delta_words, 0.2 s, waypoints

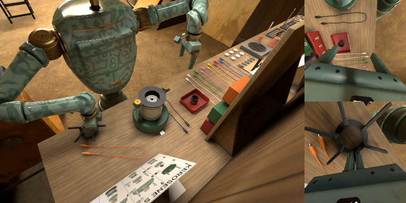R -249 717 392, 1 100 0, -12 0 99, 6. L 202 472 662, 0 100 0, -29 0 96, 100. Base. Camera 746, 5 78 63, 100 -6 0

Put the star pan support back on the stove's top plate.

R right 8 up 35 away 2 tipaway 0 close 6 L right 0 B500500500
